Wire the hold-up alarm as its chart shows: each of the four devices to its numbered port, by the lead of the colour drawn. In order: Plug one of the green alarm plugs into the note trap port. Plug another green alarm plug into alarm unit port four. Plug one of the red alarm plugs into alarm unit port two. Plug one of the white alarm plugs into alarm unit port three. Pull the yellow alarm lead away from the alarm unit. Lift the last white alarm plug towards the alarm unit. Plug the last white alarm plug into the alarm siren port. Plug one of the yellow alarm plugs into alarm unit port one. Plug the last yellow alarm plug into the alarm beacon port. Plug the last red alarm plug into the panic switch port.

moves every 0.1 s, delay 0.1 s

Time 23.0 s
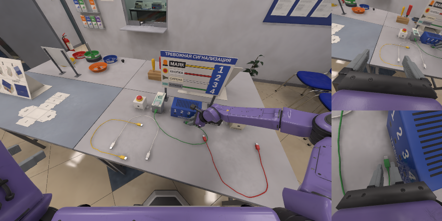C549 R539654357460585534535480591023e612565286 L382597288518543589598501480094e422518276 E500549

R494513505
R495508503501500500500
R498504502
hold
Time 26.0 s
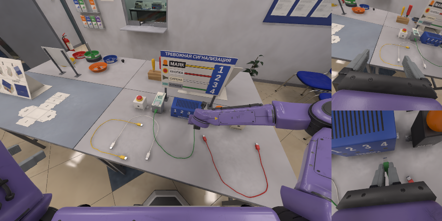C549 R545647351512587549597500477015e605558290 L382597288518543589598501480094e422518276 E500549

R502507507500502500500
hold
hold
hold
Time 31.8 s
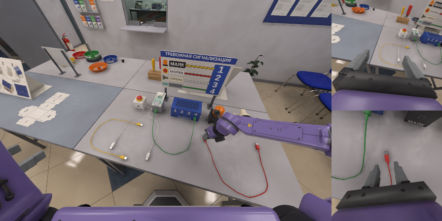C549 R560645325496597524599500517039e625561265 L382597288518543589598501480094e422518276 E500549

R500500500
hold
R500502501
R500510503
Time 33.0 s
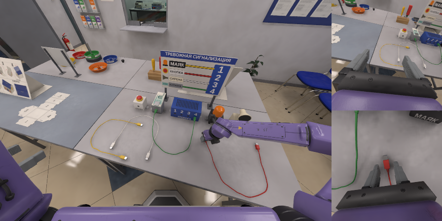C549 R560658328496597523599500517039e622563272 L382597288518543589598501480094e422518277 E500549

hold
hold
R500500499500499500460
hold
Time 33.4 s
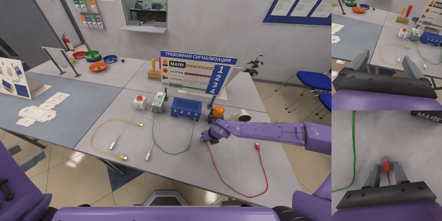C549 R560660329496597524599500517034e621564274 L382597288518543589598501480094e422518276 E500549

hold
hold
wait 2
R497493502
R494485503500501500500
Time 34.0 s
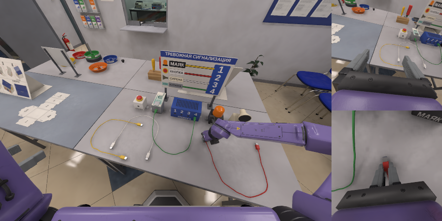C549 R560660328496597523598500518015e621564274 L382597288518543589598501480094e422518276 E500549

R487470507500503500500
R479459509500505500500
R468455511500509500500
R460459511500512500500
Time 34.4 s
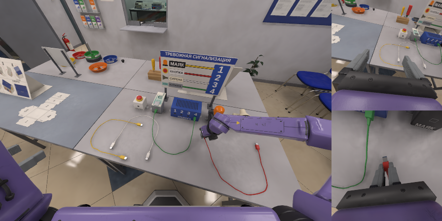C549 R553648331497597524599500512015e618558276 L382597288518543589598501480094e422518277 E500549

R452469511500514500500
R446479511500515500500
R442490511500515500500
R443499513500516500500
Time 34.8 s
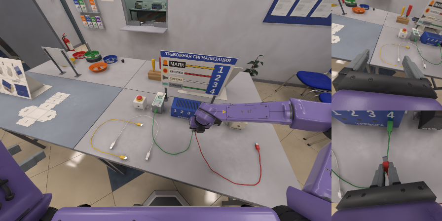C549 R538639335501597524600500497015e609553285 L382597288518543589598501480094e422518277 E500549

R449512520500515500500
R459522528500514501500
R476527530501511501500
R491527528501508501500
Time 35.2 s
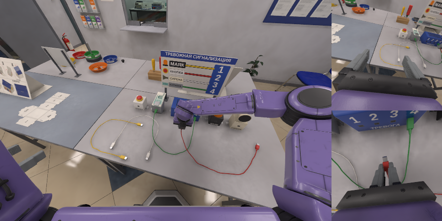C549 R522644342506597523598499479015e591554298 L382597288518543589598501480094e423518277 E500549

R501521522
R504515515
hold
hold
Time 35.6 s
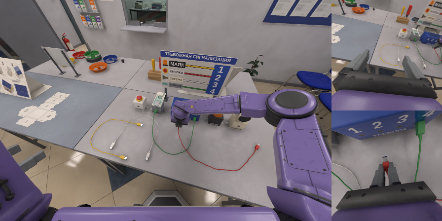C549 R521650349506597523597500474015e585560302 L382597288518543589598501480094e422518276 E500549

R501501501
hold
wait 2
R502500507
R504500514
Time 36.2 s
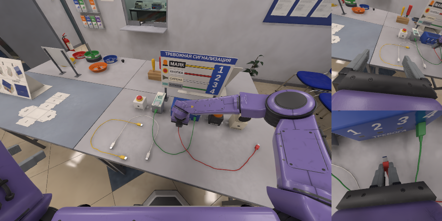C549 R521651350506597523597500474015e585561302 L382597288518543589598501480094e422518276 E500549

R505501520
R506501521
R506501521501500500500
R505500520
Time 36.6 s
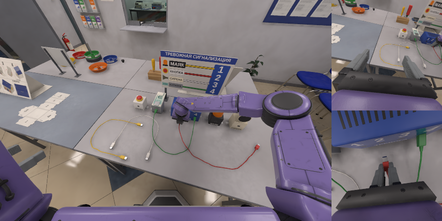C549 R523651356506597523597500474015e584562303 L382597288518543589598501480094e422518276 E500549

R504500516
R503500511
R502500506
R501500503
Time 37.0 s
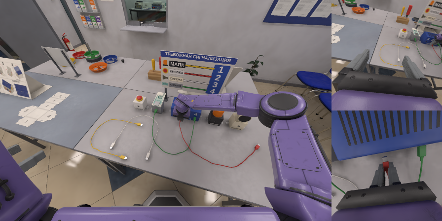C549 R524651361506597524597500474015e583563303 L382597288518543589598501480094e422518276 E500549

hold
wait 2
R500500501
R501500503
R502500506
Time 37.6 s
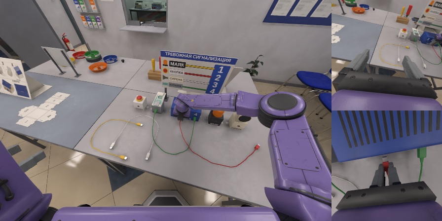C549 R524651362506597524597500474015e583563303 L382597288518543589598501480094e422518276 E500549

R502500507
R502500507
R502500507500499500500
R502500507
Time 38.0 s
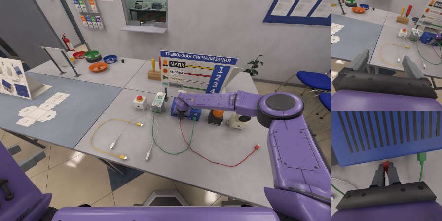C549 R525651364506597524597500474015e582564304 L382597288518543589598501480094e422518276 E500549

R502500508
R503500509
R503500509
R503501511
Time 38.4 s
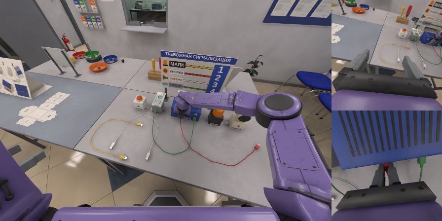C549 R525651366506597523597500475015e582565304 L382597288518543589598501480094e422518277 E500549

R503501513
R504501514
R503501511
hold
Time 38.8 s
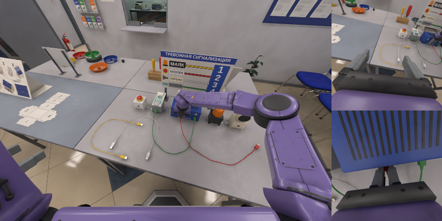C549 R526651368506597522597500475015e581565305 L382597288518542589598501480094e422518277 E500549

hold
hold
R502501505
R500501499
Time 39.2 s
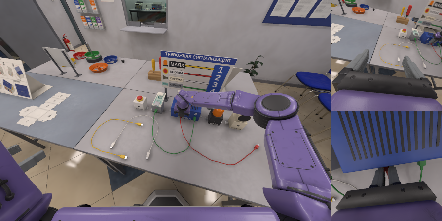C549 R526651368506597522597500475015e581565306 L382597288518542589598501480094e423518278 E500549

R500501498
hold
hold
hold
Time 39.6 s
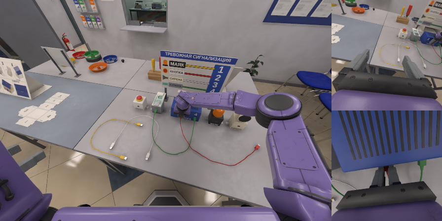C549 R526651366506597524597500475015e582565304 L382597288518543589598501480094e422518276 E500549

hold
hold
R500500498500500500517
hold
R500500499
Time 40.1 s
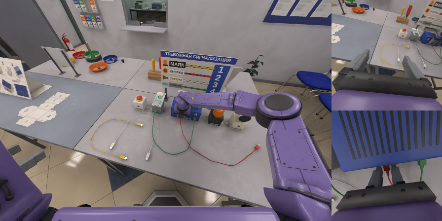C549 R526652366506597524597500475032e582565304 L382597288518543589598501480094e422518276 E500549

hold
R499496499 L498501504501500500460
R499489497 L496503511502500500460
R503476493 L490508524505499500464
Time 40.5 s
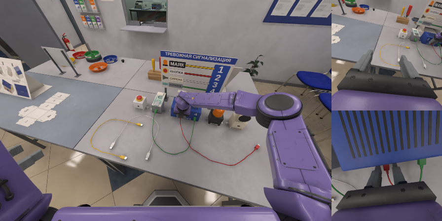C549 R526651366506597524597500475032e582564304 L382597289518542589598501480061e422518276 E500549

R510462486501499500500 L485514542508498500500
R522456480502499499508 L483508551512497501500
R536459476503499499500 L485490551515496503500
R547468474504499499500 L489466542518495506500
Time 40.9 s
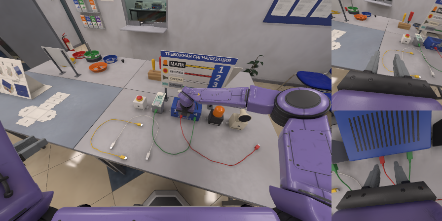C549 R530639361506596526597500476040e588557300 L377601302516533593598503482040e420523281 E500549

R556476472505498499500 L494445533519496509500
R560481472505498498500 L501436531521496510500
R560484473505498498500 L508436535521496508500
R559485474505498498500 L518444543522496504500
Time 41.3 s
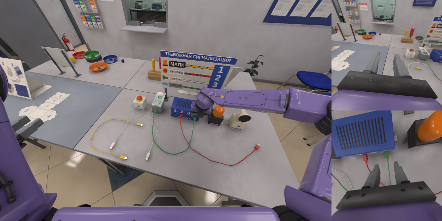C549 R548630352507594532598501478040e605551288 L375583315510513599598516488040e426521282 E500549

R559486474505498498500 L527454549521495499500e556506506
R559487474505498498500 L537463550521495496500e550498492
R560487473506498498500 L544469547520495493500e533480468
R560486472506498499500 L549473543520494492500e516471453
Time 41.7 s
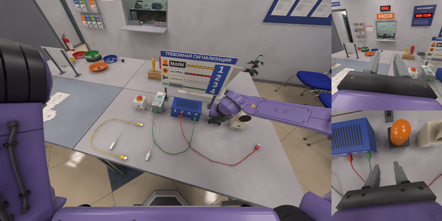C549 R568625343507592539598500481040e622554268 L384568331504488599598517498040e444521282 E500549

R558485472506498499500 L553478539518493490500e501470451
R557486473505498499500 L556487536516492488500e487477459
R557487474504498498500 L559496533515492485500e475484474
R555489476504499498500e494573446 L557509529513490481500e476497497
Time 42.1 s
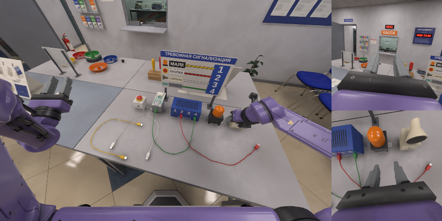C549 R588619334507589546599501484040e633574244 L402561345493467594599505509040e446511268 E500549

R552490477 L550523524511487476500
R544492480502500499500 L537537516508483472500
R533494485 L521548508504481470500
R520497491 L507553500501480470500
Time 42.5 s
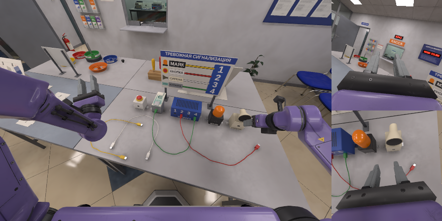C549 R605616326506587550599501485040e630596227 L418569353468461586594475524040e440512271 E500549

L497555494498480470500
R503499498 L491554489496480470500e473522526
L489552485495480470500
L488550482494480471500
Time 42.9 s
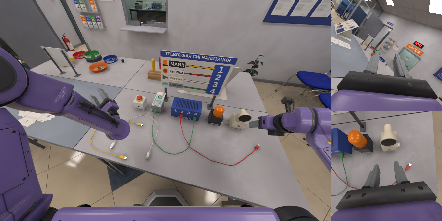C549 R608615325507587550599501485040e629599223 L417590350434483573567443547040e430522284 E500549

L489548478494480471500
L489545475492479471500
L489542471491479471500
L489538468490480471500
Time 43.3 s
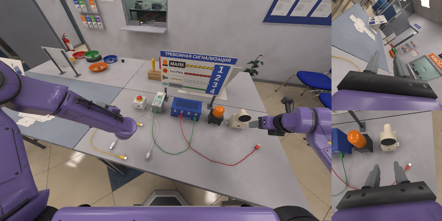C549 R608615325507587550599501485040e629599223 L414604343419510557536431563040e420528287 E500549

L491534465489480472500
L495529470490478474500
L501523481492475476500
L506519493494472479500
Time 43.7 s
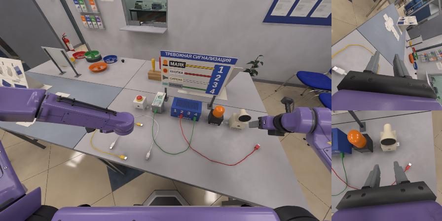C549 R609615325507587550599501485040e629599224 L411615332416543533496434575040e403535285 E500549

L510517502495470480500
L512516504495470481500
L513516505494470481500
L513516503494470480500
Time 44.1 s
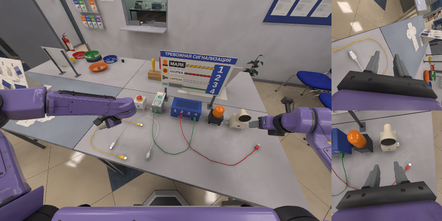C549 R608615325507587549599501485040e629599223 L414621332423563501455445570040e398544288 E500549

L513517503493471479500
L513518502492471479500
L513518501492472478500
L513519500491473478500
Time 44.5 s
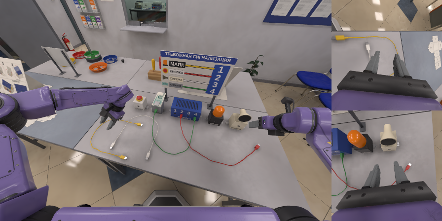C549 R608615325507587550599500485040e629599223 L419627333445578470422466553040e396553291 E500549

L512521498491475477500
L509528495493480478500
L504537490498488482500
L500536488501495488500
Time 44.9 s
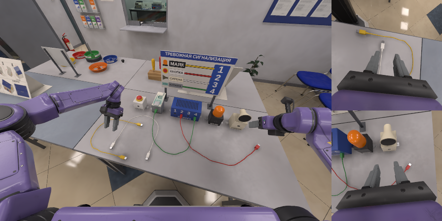C549 R608615325507587549599501485040e629599223 L423635332478584451405493530040e393563292 E500549

L499524491
hold
hold
hold
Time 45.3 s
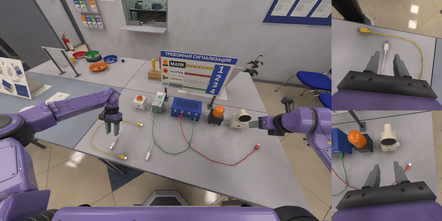C549 R609615325507587550599500485040e629599223 L423643329486586452404500528040e388570289 E500549

hold
hold
hold
L500500499
R499500500
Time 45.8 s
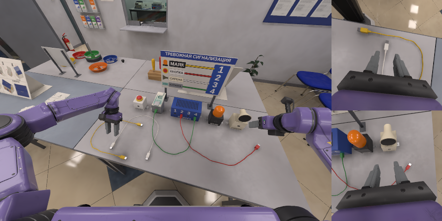C549 R608615325507587549599500485040e629599223 L423643329486587452404500528040e388570289 E500549

L499500500
L499500500
hold
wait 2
L499505497
